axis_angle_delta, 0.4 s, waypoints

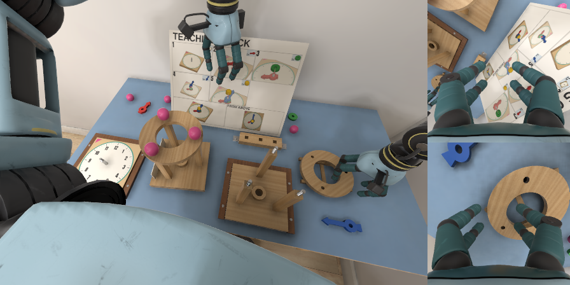R 411 -289 51, -1 0 -100, 34 94 -1, 55, tips 19 -36 131, 19 36 131, -19 36 131, -19 -36 131. L 484 148 250, 1 -1 -100, 69 72 0, 42, tips 19 29 131, 19 -29 131, -19 -29 131, -19 29 131. Head 21 58. Camera 117 24 517, 49 19 -85, 36 -93 0

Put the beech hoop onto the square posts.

right position: 0.0 0.0 -2.6; rotation: 0.23 -0.97 0.01 0.2; gripper: 5.5; thumb: 0.0 0.0 0.0; index: 0.0 0.0 0.0; middle: 0.0 0.0 0.0; ring: 0.0 0.0 0.0
left position: 0.0 0.0 0.0; thumb: 0.0 0.0 0.0; index: 0.0 0.0 0.0; middle: 0.0 0.0 0.0; ring: 0.0 0.0 0.0
